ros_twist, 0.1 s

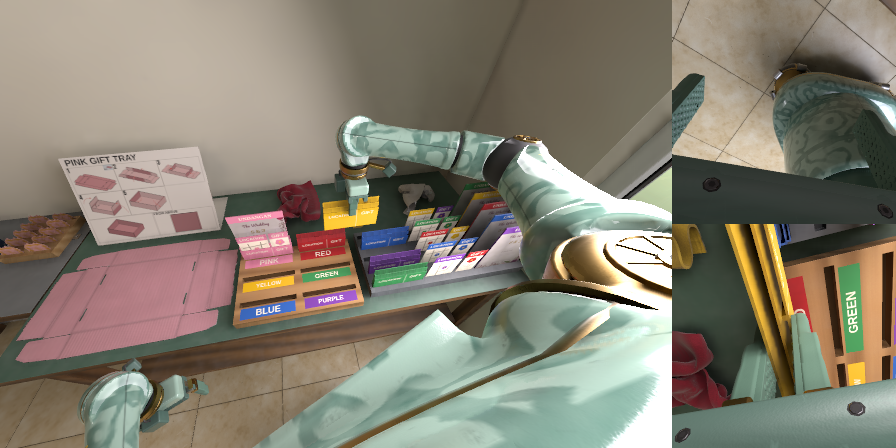R 472 -317 998, 0 -1 -100, -93 37 0, 13. L 346 264 736, 0 0 -100, 0 -100 0, 110. Base. Head -32 48. Camera 113 -42 1434, 57 -35 -74, -53 -85 0

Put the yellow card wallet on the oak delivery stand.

right_twist: {linear: {x: 0.024, y: 0.228, z: -0.032}, angular: {x: -0.06, y: -0.07, z: 0.00}}
right_gripper: {position: 0.010}
left_twist: {linear: {x: 0.000, y: 0.000, z: 0.000}, angular: {x: 0.00, y: 0.00, z: 0.00}}
left_gripper: {position: 0.110}
cmd_vel: {linear: {x: 0.000, y: 0.000}, angular: {z: 0.00}}
head: {pan: 0.00, tilt: 0.00}
